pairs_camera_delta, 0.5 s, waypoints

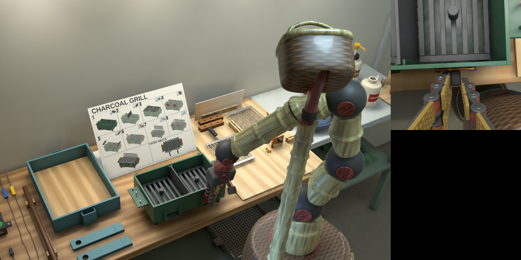R 65 247 1759, -14 63 76, 88 -27 39, 15. Base. Camera 2216, 5 -78 -62

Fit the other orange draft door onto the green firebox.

position x=+0 y=+1 z=+1 rotation rx=-0.1 ry=+0.1 rz=+0.0 grip=+12
